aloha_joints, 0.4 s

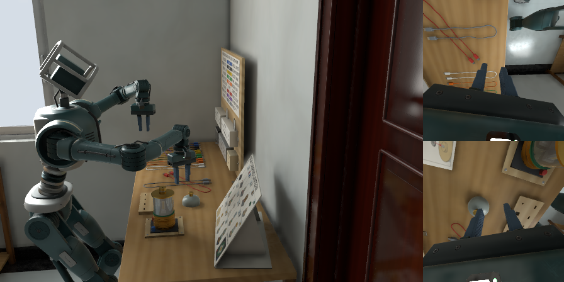R joints 87 30 -84 88 -93 94 119, 504 -126 144, 0 0 -100, -88 -48 0, 42. L joints 108 60 -80 124 112 -106 142, 340 231 281, 0 0 -100, -97 26 0, 27. Torso joints 373. Base. Camera 440 -1783 805, 11 95 -29, 99 -12 -1
[1.879, 1.050, -1.403, 2.159, 1.950, -1.842, 2.484, 0.24, 1.514, 0.527, -1.475, 1.537, -1.621, 1.640, 2.075, 0.38, 0.373, 0.000, 0.000, 0.000]

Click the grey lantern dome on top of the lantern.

[1.879, 1.049, -1.403, 2.160, 1.950, -1.841, 2.485, 0.24, 1.448, 0.282, -1.518, 1.238, -1.686, 1.549, 1.959, 0.38, 0.373, 0.000, 0.000, 0.000]
